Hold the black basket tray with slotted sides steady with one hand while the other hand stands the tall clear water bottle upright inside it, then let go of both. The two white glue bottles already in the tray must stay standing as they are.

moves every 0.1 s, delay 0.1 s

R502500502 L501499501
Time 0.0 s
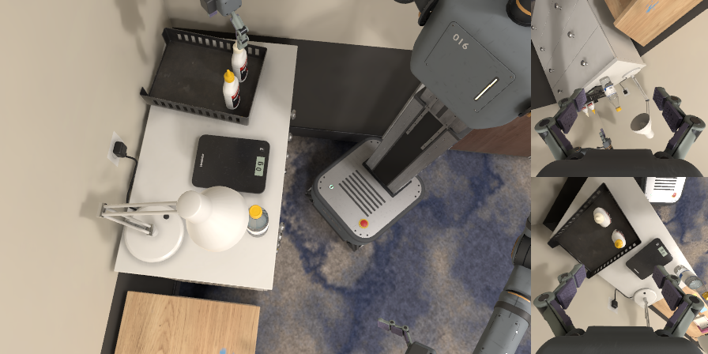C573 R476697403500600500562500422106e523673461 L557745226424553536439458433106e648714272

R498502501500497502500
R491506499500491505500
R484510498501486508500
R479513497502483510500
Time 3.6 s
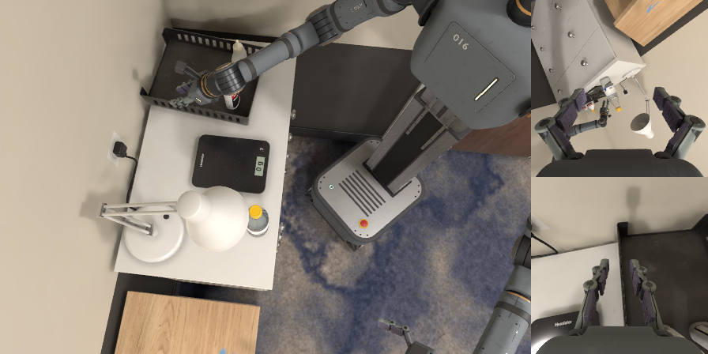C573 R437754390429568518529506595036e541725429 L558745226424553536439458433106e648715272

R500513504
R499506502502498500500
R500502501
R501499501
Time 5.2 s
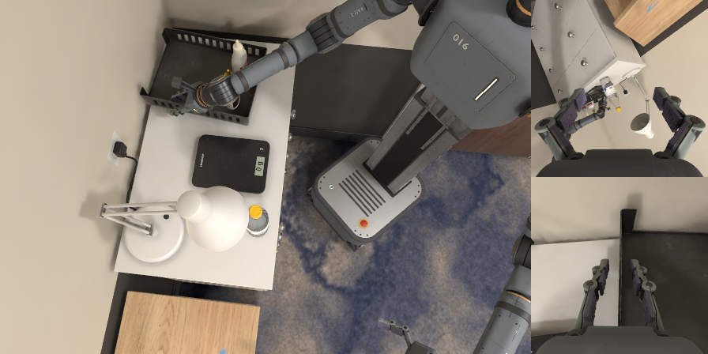C573 R430769392427566517523500597036e541726424 L558745226424553536439458433106e648715272

hold
hold
R501499500500500500500
hold
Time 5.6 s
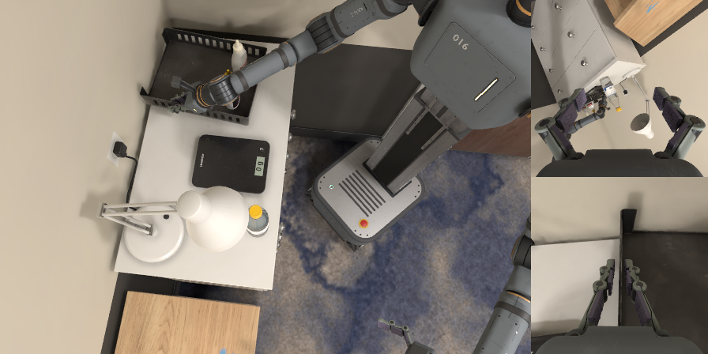C573 R429770392427567516523501597009e541726424 L557745226424553536439458433106e648715272

hold
hold
R504498500
R509498499
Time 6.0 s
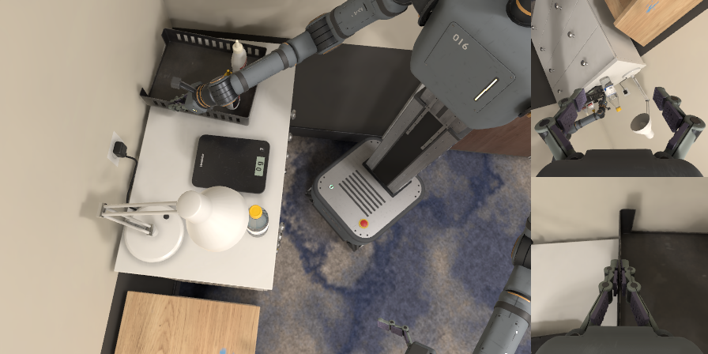C573 R429770392428567517522499597003e541726424 L557745226424553536439458433106e648715272

R517498497
R524498496
R529498495
R532499494
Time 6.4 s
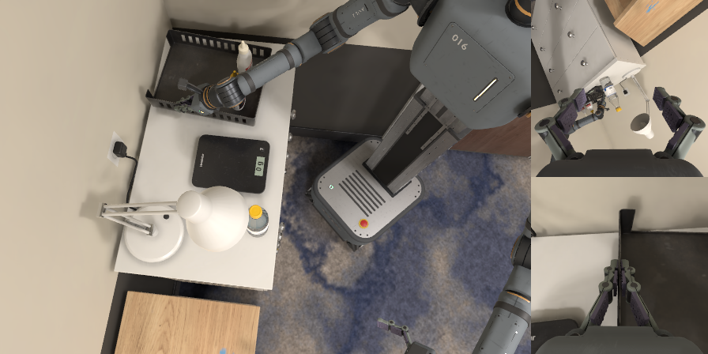C573 R435770390427567517522499598003e544728425 L557745226424553536439458433106e648715272

R534499492
R535499492
R535499492
R535499493
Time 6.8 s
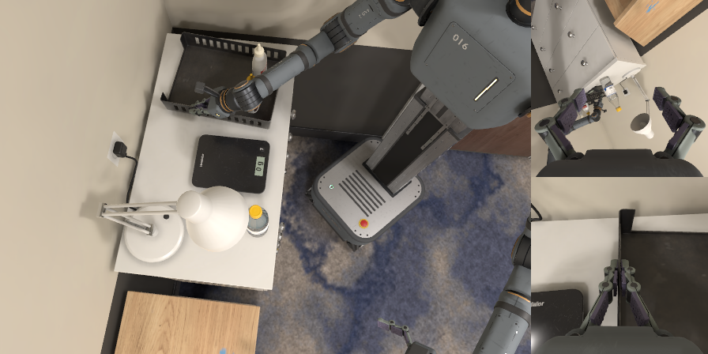C573 R447770387427567517522499598003e552731428 L557745226424553536439458433106e648715272

R534499493
R533498493
R530499494
R527499495
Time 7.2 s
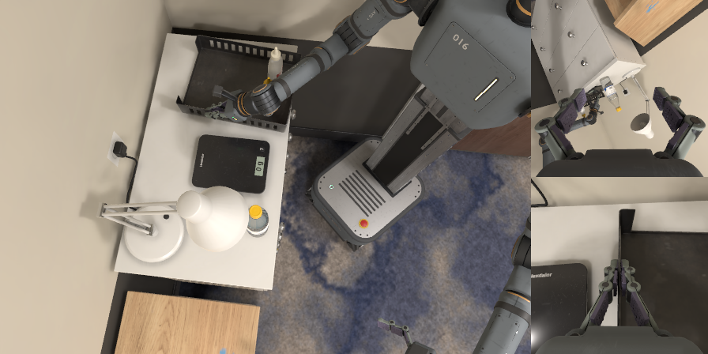C573 R459769385427567517522499598003e561734428 L557745226424553536439458433106e648715272

R523499495
R520499496
R517499497
R514499498
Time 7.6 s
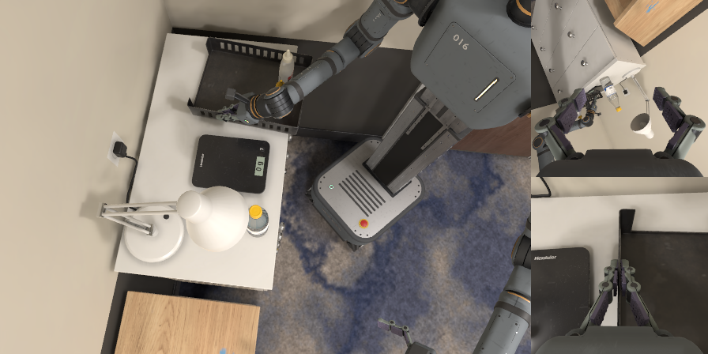C573 R467770383427567517522499598003e569735427 L558745226424553536439458433106e648715272

R511499498
R509499499
R507499499
hold
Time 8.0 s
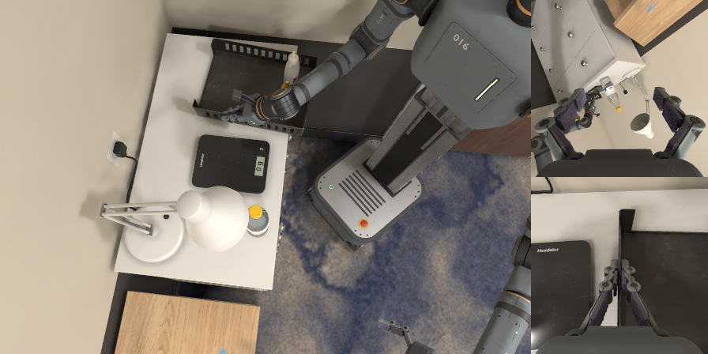C573 R471770382427567517522499598003e573736426 L558745226424553536439458433106e648714272

hold
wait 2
R501499501499501500530
hold
hold
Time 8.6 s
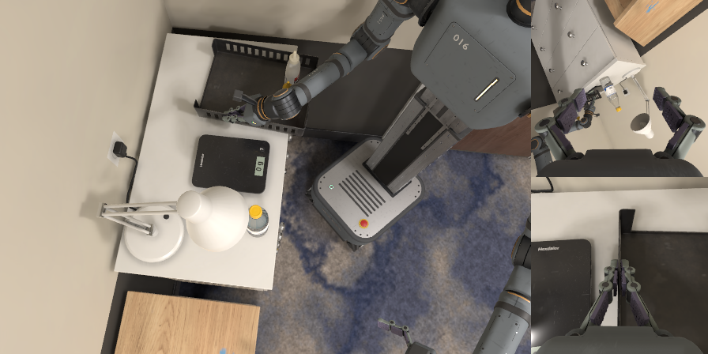C573 R471770382427567517522499598004e574736426 L558745226424553536439458433106e648715272

hold
hold
hold
hold
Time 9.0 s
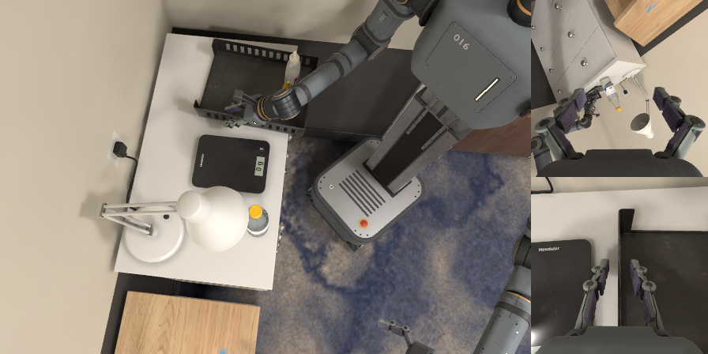C573 R471769382428567517523500597036e574736426 L558745226424553536439458433106e648714272

R503494501
R507485500
R510477499
R511472499
R509467492497498501500
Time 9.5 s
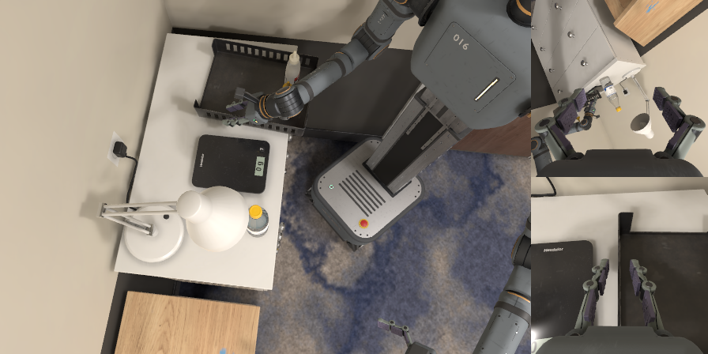C573 R473765381428567517523500597036e575736426 L558745226424553536439458433106e648715272

R505462481492495503500
R505462470487491503500
R507466463484488503500
R514475461483486501500
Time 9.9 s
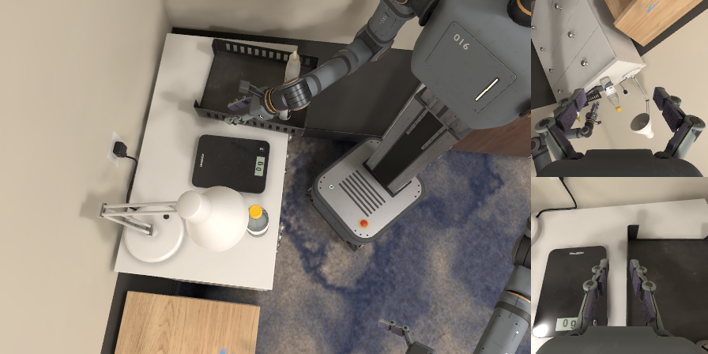C573 R476753375425566508517508598036e576736424 L558745226424553536439458433106e648714272

R520484462482485500500
R528492464482485498500
R534498467481485497500
R539502469481486495500
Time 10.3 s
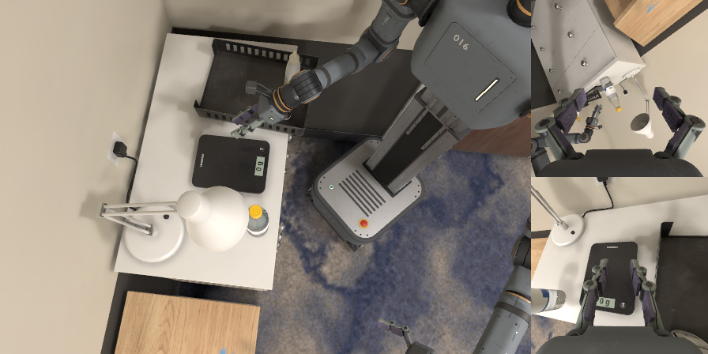C573 R482746361426565481501528596036e581736424 L558745226424553536439458433106e648715272

R544506472481487494500
R548508476481488492500
R552509480481489491500
R556510485481489490500
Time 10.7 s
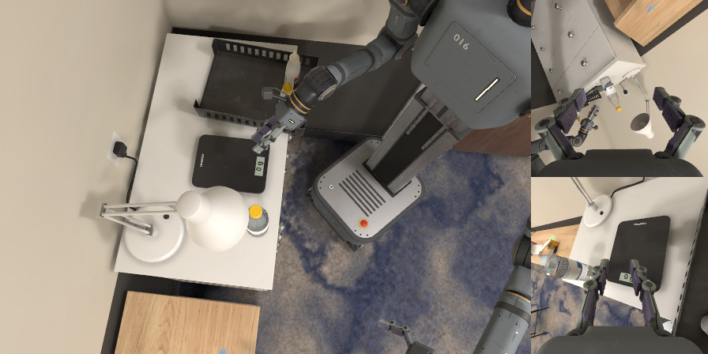C573 R497748351435562456489550586036e595734425 L558745226424553536439458433106e648714272

R561512490481490490500
R563516498483491489500
R563520506486492490500
R558526515490495491500
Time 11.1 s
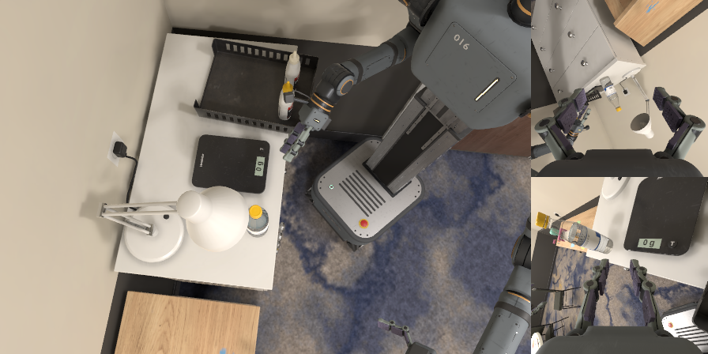C573 R517752346448557436486568572036e614726429 L558745226424553536439458433106e648714272

R552534523495498493500
R541541530500502495500
R530547536504506498500
R519549541508510501500 L493499508501501499500
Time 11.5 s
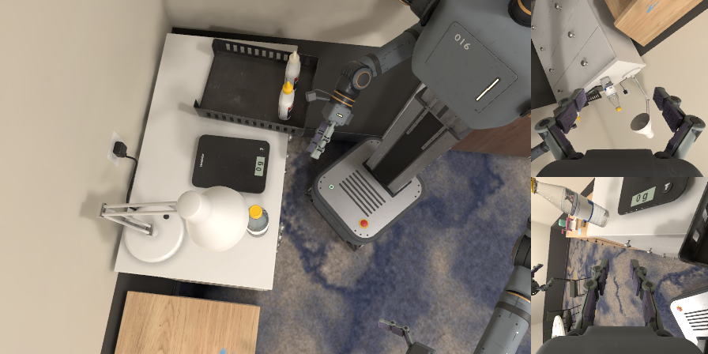C573 R536763353455556430490575566036e628713435 L558745226424553536439458433106e648714272

R510550544510513505508 L483498518503502498500
R505547545510515508500 L472497529505504496500
R501543544508516512516 L464497536506504494500
R500533539506516512500 L465497537506504494500
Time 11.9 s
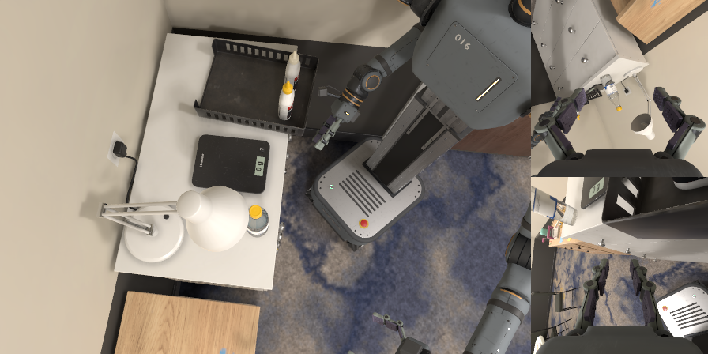C573 R541780367444560443497568573039e632707439 L553745231426554540436461433106e643716273

R501520527501513511500 L470497533505503495500
R504510515496509510500e503500494 L476497527505503496500e477504509
R507505509493507510508 L478497525505503496500
R509499507488506510500 L473495530505503496500
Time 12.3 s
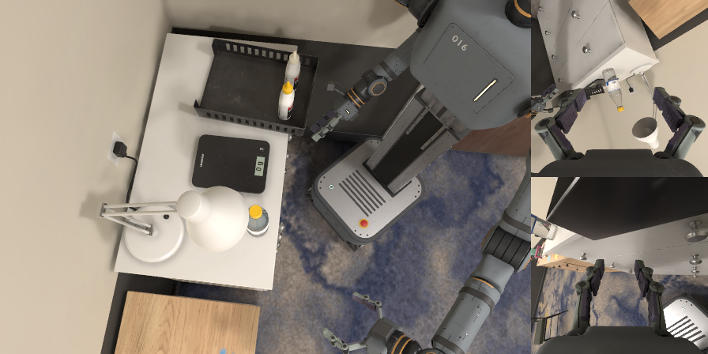C573 R540789379428553456501565576052e633707439 L541745242431556547431471434106e634720277

R507497508484507508511 L468498538506504494500
R505492509481508506500 L463496543506504494500
R503490508480508505511 L462495545506503493500
R502487508479508504500 L463495545506503493500
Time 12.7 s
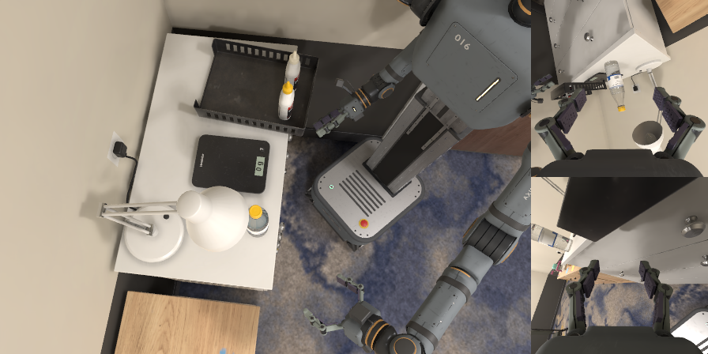C573 R543788381419537454499578563068e632706439 L530744254437556554426480435106e622719282

R502486508479508503511 L464494544506503493500
R501485509479508502500 L466494544505503493500
R499484510479508501511 L467494543505502493500
R496483511478508501500 L470497540504502494500
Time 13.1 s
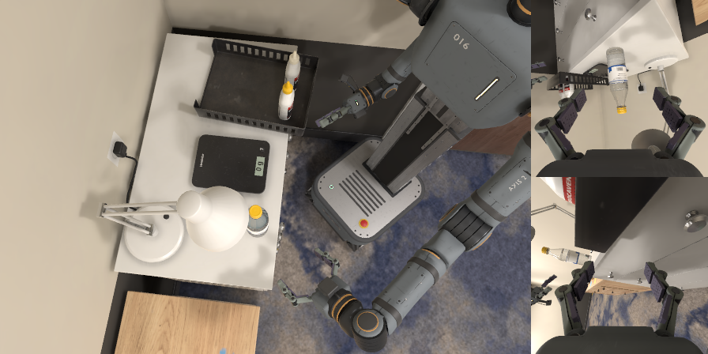C573 R543784384413521455501591541084e632707439 L517742270444557560423491437106e610717289

R495482511478508500500 L473500534504501496500
R493483510480507500500 L478503525
R493484509483506500500 L485505517501500499500
R494487507486505501500 L492503509
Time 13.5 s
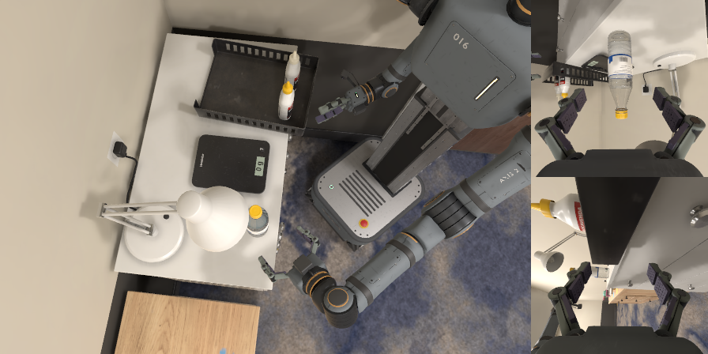C573 R541778387409510459504599515092e632707439 L507742283449557564421499438106e601714295

R496490505490504501500
R498494503
R499497501497501500500
hold
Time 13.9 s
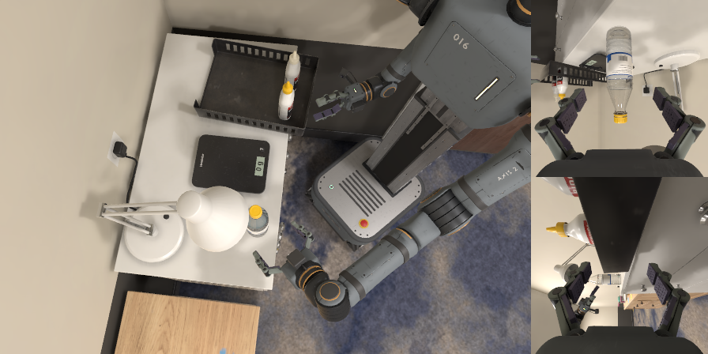C573 R539774389407504463504600501092e631707440 L504743285449558564421500438106e599713296

hold
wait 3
R502499501 L502498501
hold
hold
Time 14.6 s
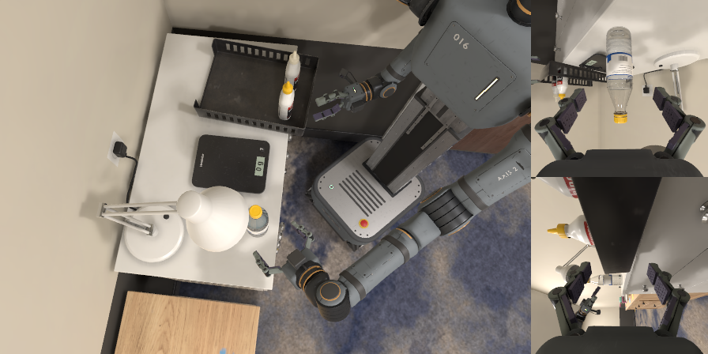C573 R539774389407504463504600500092e631707440 L504743285449558564421500438106e599714296

hold
R496498508501504500500 L496503507
R491496515501508500500 L490508514
R487496522501512500500 L486512521501500500500
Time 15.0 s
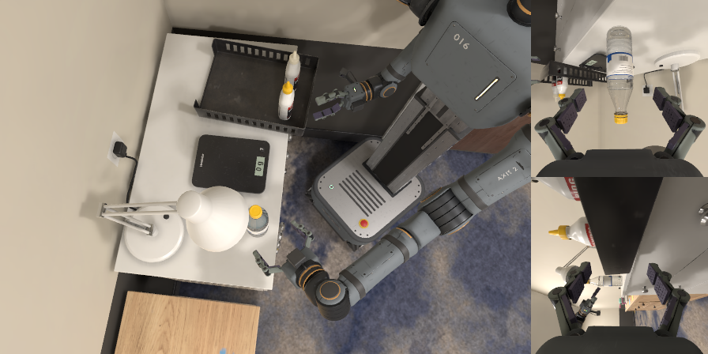C573 R539774391406504465504600501092e631707440 L504744286449557564421500438106e599714296

R486497524500514500500 L484513523
R485498525500515500500 L484513523
R486498524500515500500 L484513521
R488498521501513500500 L487512518
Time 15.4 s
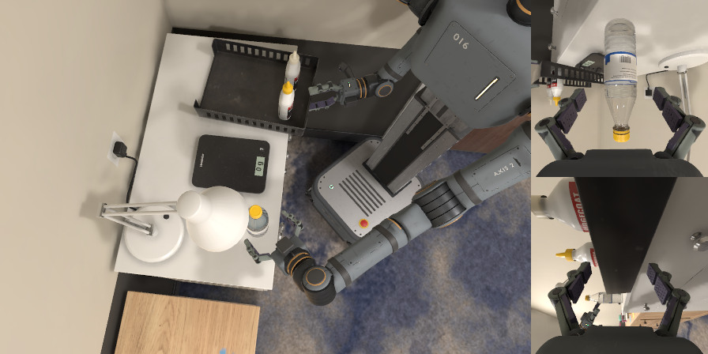C573 R533773399402504481504600500092e630707440 L498749294449557565421500438106e596712300

R490498517501511500500 L489509515
R493499513500508500500 L493507511
R495499510500506500500 L495505508
R498499506500504500500 L498502505
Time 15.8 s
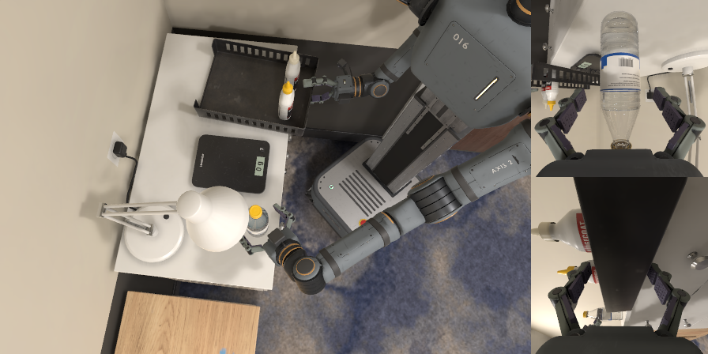C573 R529773405400504493504600500092e629709441 L494753299449557565421500438106e593710302

hold
hold
R501499500500500500460 L501499500500499500460
R501499500500500500460 L501499500500500500460
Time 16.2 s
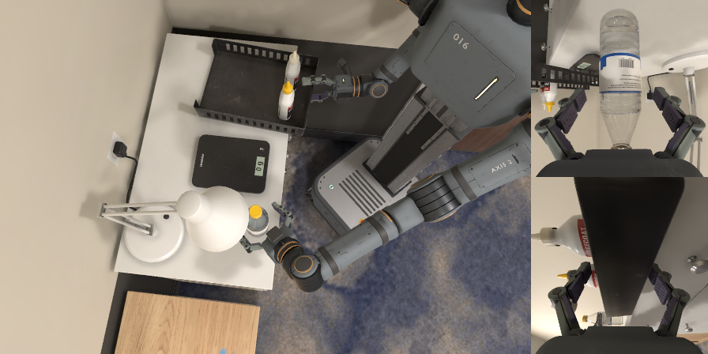C573 R529773406400504496504600501092e629709441 L493753300449557565421500438106e592710302

R501500500500500500460 L501499501500500500460
R501500501500500500460 L501499501500500500460
R501499500500500500460 L502499500500500500465
R501497500500500501460
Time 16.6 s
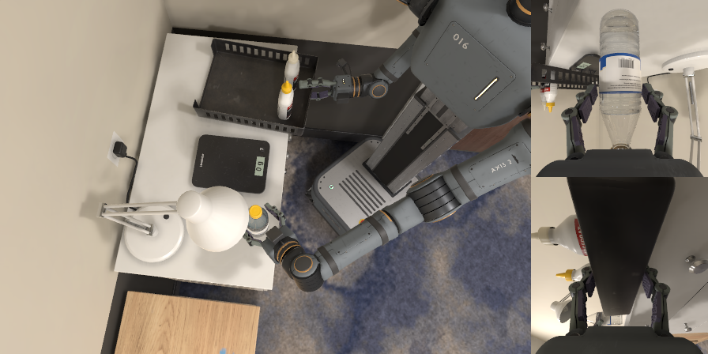C573 R529773406400505496505600501063e629709441 L493754300449557564422500438068e592710302

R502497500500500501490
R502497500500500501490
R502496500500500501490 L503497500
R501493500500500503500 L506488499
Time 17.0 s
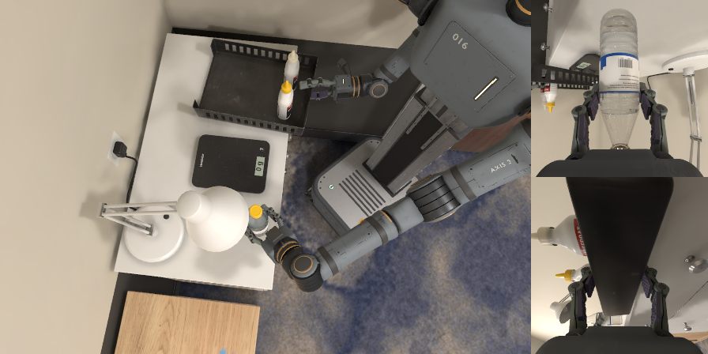C573 R529773406400506496506600500061e629709441 L493753300449557565422500438058e592710302

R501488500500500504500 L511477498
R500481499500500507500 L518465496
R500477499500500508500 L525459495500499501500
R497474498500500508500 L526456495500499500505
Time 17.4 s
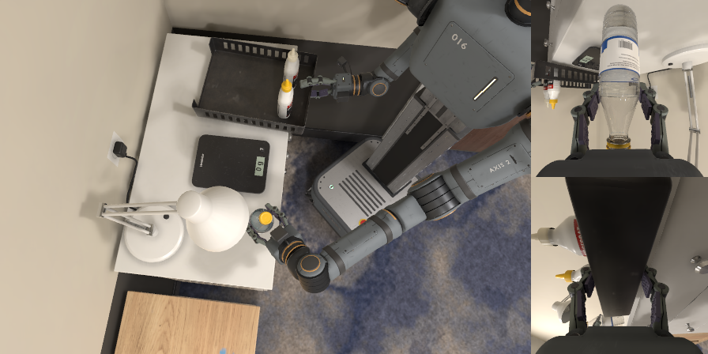C573 R528769406400503496503600500062e630708441 L496746299449557564422500438060e595713304

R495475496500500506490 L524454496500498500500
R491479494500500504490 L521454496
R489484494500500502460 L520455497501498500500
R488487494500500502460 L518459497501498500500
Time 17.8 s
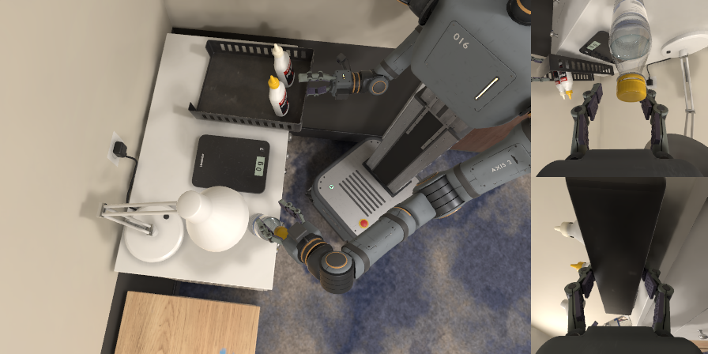C573 R526762404400499496499600500070e631707441 L504730297447558562424500435059e599718306

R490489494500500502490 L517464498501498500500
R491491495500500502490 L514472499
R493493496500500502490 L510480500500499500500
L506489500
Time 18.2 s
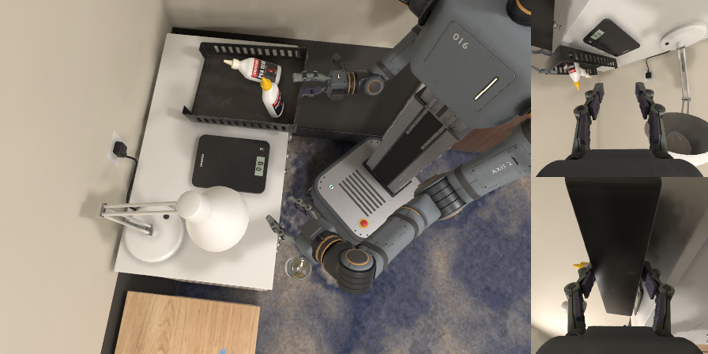C573 R522759402400499496499600500071e630708441 L510718296445557561426500433054e600719305

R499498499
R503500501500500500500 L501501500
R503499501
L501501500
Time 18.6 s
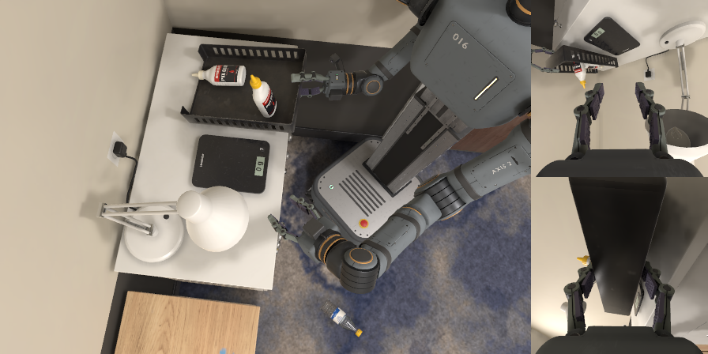C573 R521759402400500496500600500070e629708441 L510717296445557561426500433054e600719305

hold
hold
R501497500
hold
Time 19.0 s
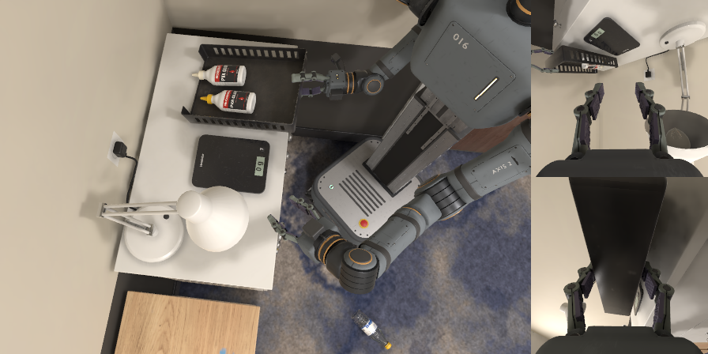C573 R521759402400501496501600499070e630708441 L510717296445557561426500433054e600719305

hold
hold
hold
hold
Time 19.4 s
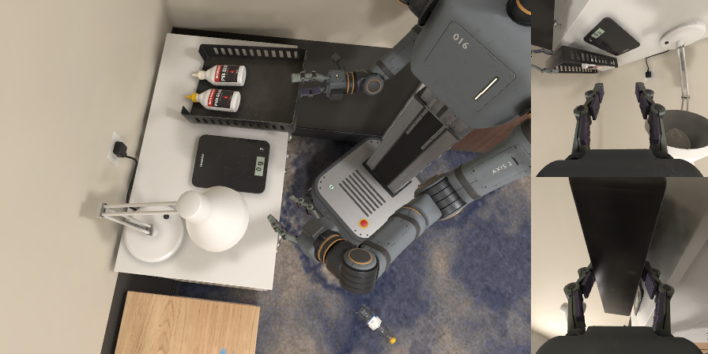C573 R521759402400501496501600499070e630707441 L510717296445557561426500433054e600719305

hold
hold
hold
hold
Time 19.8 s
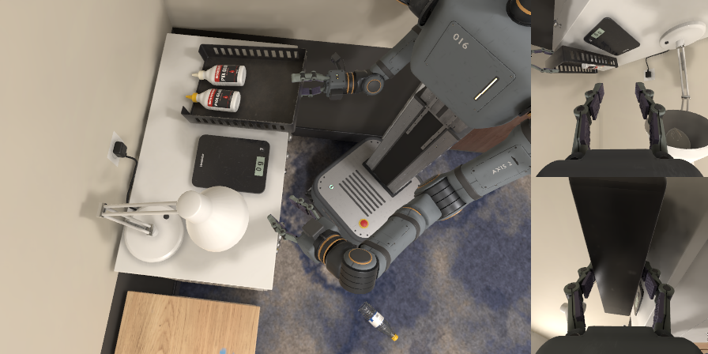C573 R521759402400501496501600499070e630708441 L510717296445557561426500433054e600719305

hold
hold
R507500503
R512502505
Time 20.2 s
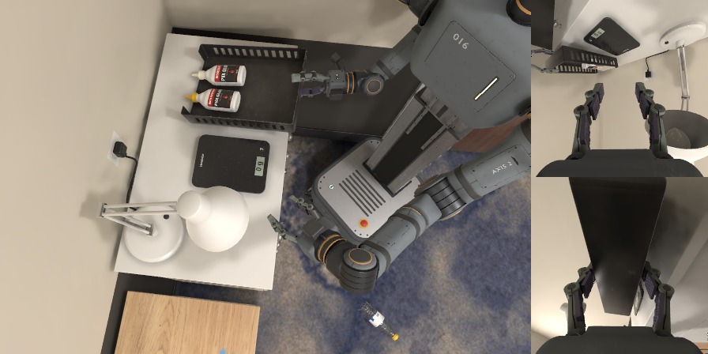C573 R521759402400501496501600499070e630708441 L510717296445557561426500433054e600719305

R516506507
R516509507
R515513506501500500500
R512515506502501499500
